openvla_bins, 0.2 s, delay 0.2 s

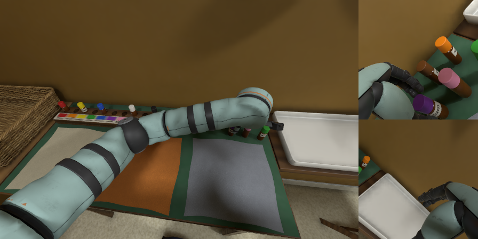R 428 25 226, 5 65 76, 19 -75 63, 81, tips 13 -10 103, 18 89 104, 3 90 105. L 195 19 511, 6 65 76, -16 75 -64, 40, tips 12 -13 105, 17 -65 106, 3 -66 105. Base. Head 12 34. Camera 468, -5 -65 -76

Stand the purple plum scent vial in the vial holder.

128 128 128 128 128 128 255 128 128 128 128 128 128 128 128 128 128 128 128 128 128 128 70 128 125 128 128 132 128 128 131 128 128 128 128 128 128
